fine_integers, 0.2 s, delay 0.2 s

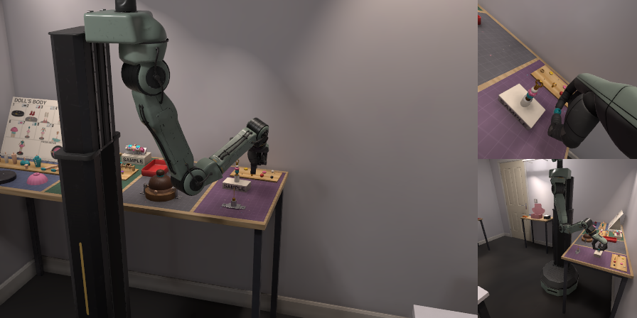R 376 474 879, 0 1 -100, 1 100 1, 4, tips 22 37 128, 24 67 131, 8 54 76, -13 51 68. Base. Camera 555 -1421 1637, -12 93 -35, 99 14 2
37555,47358,87867,-201,-31404,-177,421,2249,3738,12848,2450,6725,13098,825,5413,7602,-1340,5141,6759,0,0,0

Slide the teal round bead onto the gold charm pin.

36231,37596,89602,-2106,-31332,-49,0,2291,4064,12647,2565,6039,12724,825,5343,7648,-1335,5061,6810,-2,0,-2
